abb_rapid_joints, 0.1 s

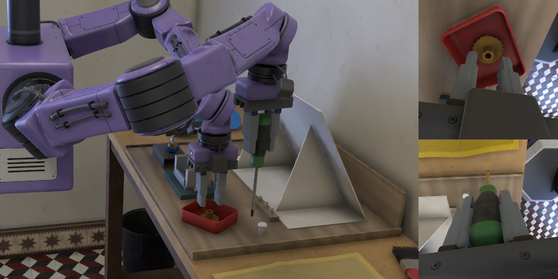R joints 132 58 67 109 -26 -117 -14, 453 -247 1073, 0 1 -100, -98 -20 0, 30. L joints 113 1 64 92 -45 -77 16, 422 -78 888, 1 0 -100, -100 -6 -1, 28. Torso joints 711. Base. Camera 29 -1315 1486, 28 90 -34, 96 -27 7
T_ROB_R: MoveAbsJ [131.9,57.8,67.0,108.9,-26.0,-117.3,-14.2], vmax, fine, tool0;
T_ROB_R: g_MoveTo 29.7;
T_ROB_L: MoveAbsJ [112.5,0.7,63.8,92.0,-44.8,-77.1,16.3], vmax, fine, tool0;
T_ROB_L: g_MoveTo 27.8;
Set_torso [710.7];
Set_base [0.0,0.0,0.0];

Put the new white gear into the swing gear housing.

T_ROB_R: MoveAbsJ [132.1,57.6,67.0,108.7,-25.7,-117.5,-14.0], vmax, fine, tool0;
T_ROB_R: g_MoveTo 0.0;
T_ROB_L: MoveAbsJ [116.4,3.9,67.0,93.1,-39.6,-82.6,16.4], vmax, fine, tool0;
Set_torso [709.3];
Set_base [0.2,0.0,0.0];
